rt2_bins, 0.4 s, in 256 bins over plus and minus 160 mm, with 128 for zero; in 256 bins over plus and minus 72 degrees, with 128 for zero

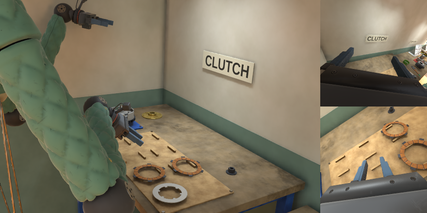R 614 -67 899, 69 -34 -64, -49 -87 -8, 36. L 720 350 1299, 74 -65 -18, -66 -75 2, 110. Camera -54 -1024 1416, 59 74 -31, 79 -61 4

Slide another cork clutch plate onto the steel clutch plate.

0 109 73 116 129 128 123 171 128 128 128 128 128 128 0
